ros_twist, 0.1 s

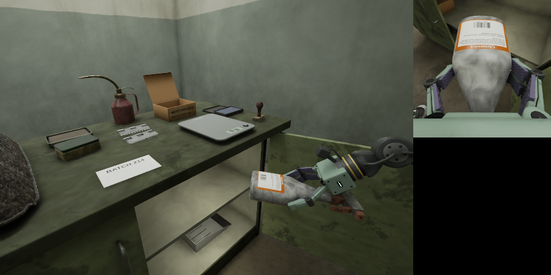R 537 166 452, 17 79 -59, 98 -22 0, 101. Camera 57 360 824, 92 6 -39, 5 -100 -4

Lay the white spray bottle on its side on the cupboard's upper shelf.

twist: {linear: {x: 0.004, y: 0.002, z: -0.010}, angular: {x: 0.00, y: 0.00, z: 0.00}}
gripper: {position: 0.092}
